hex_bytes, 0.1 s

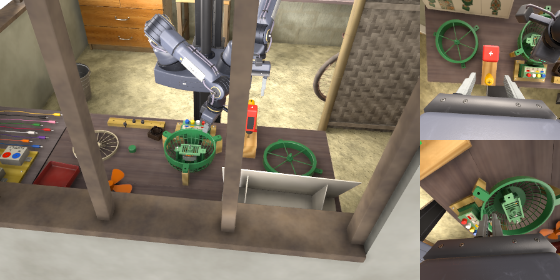R -1 955 1094, -23 97 11, -44 0 -90, 8. L 180 829 1171, -3 97 -26, -99 0 12, 64. Base. Camera 1085, 1 68 73, 100 -1 0

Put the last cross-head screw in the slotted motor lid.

80580A804800800800FF580B8008088008008006B68F9800800
